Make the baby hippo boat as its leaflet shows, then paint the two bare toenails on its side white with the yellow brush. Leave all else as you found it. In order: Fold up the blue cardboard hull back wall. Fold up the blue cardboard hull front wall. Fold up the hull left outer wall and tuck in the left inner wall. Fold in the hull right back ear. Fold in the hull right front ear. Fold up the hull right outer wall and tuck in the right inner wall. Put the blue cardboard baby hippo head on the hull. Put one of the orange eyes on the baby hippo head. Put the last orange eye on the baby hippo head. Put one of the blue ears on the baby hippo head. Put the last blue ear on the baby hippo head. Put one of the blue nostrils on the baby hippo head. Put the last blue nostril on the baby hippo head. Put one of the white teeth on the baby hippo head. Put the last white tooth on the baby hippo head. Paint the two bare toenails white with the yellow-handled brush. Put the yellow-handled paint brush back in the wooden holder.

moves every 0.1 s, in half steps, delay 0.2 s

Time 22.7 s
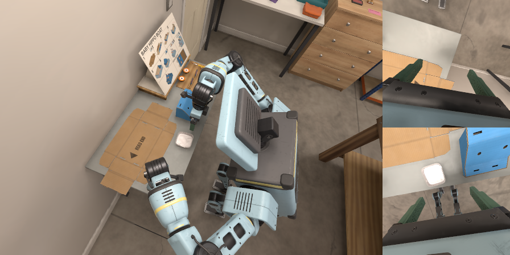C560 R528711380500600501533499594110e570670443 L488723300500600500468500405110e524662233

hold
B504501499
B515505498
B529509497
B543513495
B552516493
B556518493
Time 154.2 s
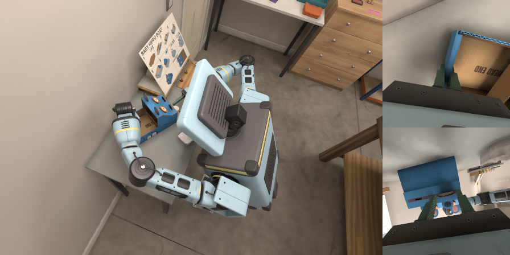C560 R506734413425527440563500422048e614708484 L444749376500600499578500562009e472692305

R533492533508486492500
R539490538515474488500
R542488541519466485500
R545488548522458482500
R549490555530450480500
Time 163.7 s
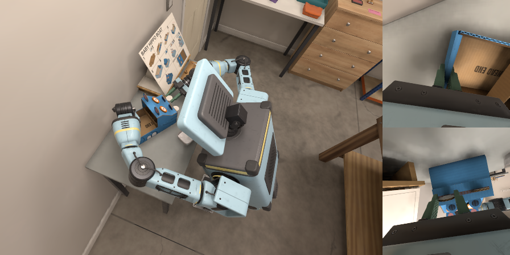C560 R493737429431546444563501422037e603709485 L444749376500600499578500562009e472692305

hold
hold
R498500499499498498500
R495498497504500493500
R493498496506500492500
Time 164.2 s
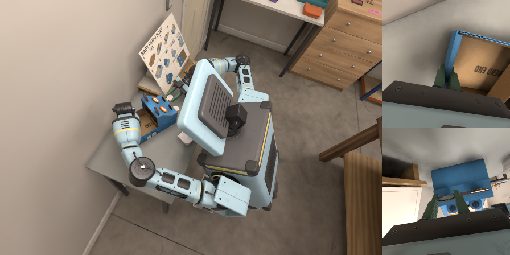C560 R493737429432551447562501422037e603708485 L444749376500600499578500562009e472692305

R492498494
R490500494501500498500
R501500502500500500500
hold
L502498501
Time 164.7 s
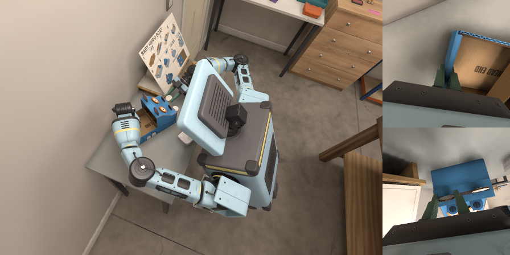C560 R492736428435556448563500422037e599708485 L443749375500600499578501563009e472692304

hold
R499500498
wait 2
R500498500
R498496499
R498494499
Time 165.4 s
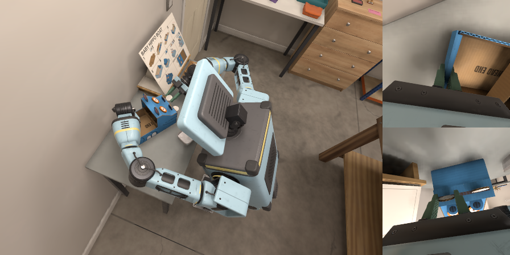C560 R492736429435555448563500422037e600708485 L443749376500600499578500562009e472692304

R498496499
R498500499492500508500
R497504497486500518500
R497508497483500521500
R498506499483500521500
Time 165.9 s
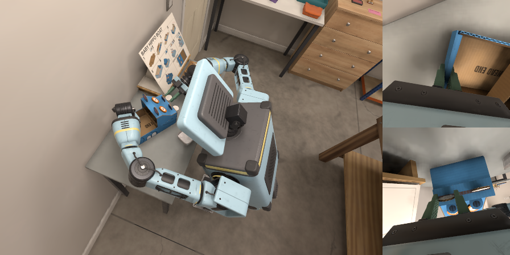C560 R492736428433550446563500422037e600708485 L443749376500600499578500562009e472692304

R498504501489502513500
hold
hold
hold
R502498501508498492500
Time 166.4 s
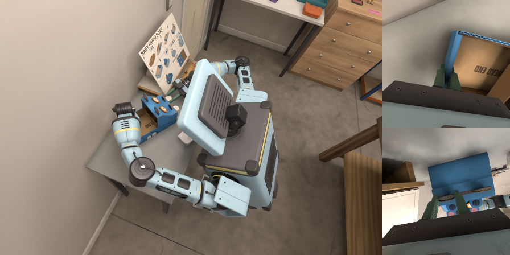C560 R491737428427537442562500422037e604712485 L443749376500600499578500562009e472692304

R507498504516498481500
R508498508519500477500
R508498508517502479500
hold
R502500501503500495500
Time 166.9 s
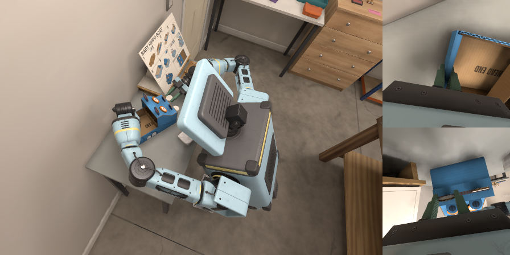C560 R493736429434553447562500422037e601708485 L443749376500600499578501562009e472692304

hold
hold
hold
R495502497502500499500
R493504496
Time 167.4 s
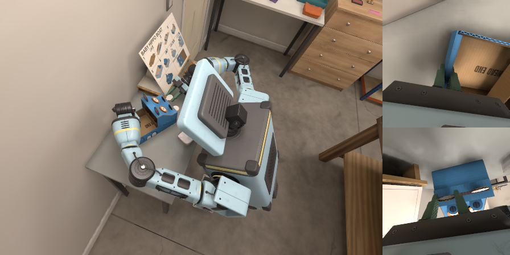C560 R493736429435556448562500422037e601708485 L443749376500600499578500562009e472692304

R492504494501500498500
R492504494
R500500500500500500500
R502500501
R502500501
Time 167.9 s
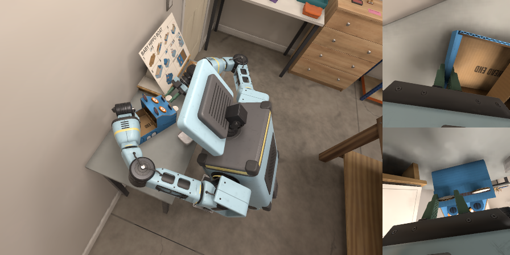C560 R492737429435557449562500422037e599708485 L443749375500600499578501563009e472692304

hold
L500500500
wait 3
R498498499
R498496499
R498494499
R497500497494498508500
R497504497486498518500
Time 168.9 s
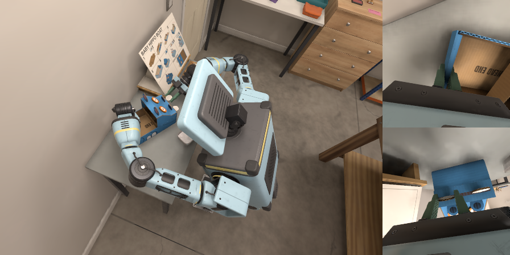C560 R492737429436557449562500422037e599708485 L443749375500600499578500563009e472692304

R498508499481500521500
R498506499483502521500
R496504499491502513500
R498502501
hold
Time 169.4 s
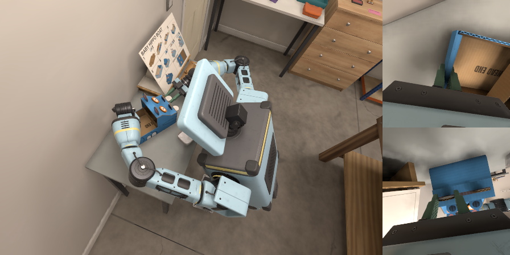C560 R491737428428539443563500422037e603712485 L443749376500600499578500563009e472692304

hold
R498500501
R495500497
R492498494
R492498494
R492500494
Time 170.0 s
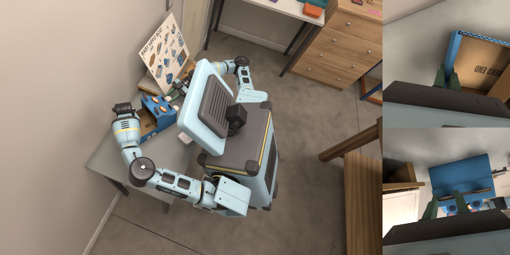C560 R490737427428539443562500422037e603712485 L443749376500600499578500563009e472692304

R492500492
R492500494
hold
hold
hold
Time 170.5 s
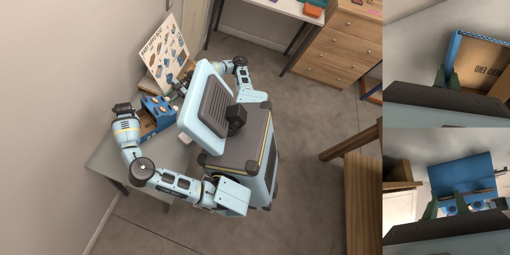C560 R488737426428539443562500422037e600712485 L443749375500600499578501563009e472692304

R499500498498500501511
hold
hold
hold
R515492511
R539480529
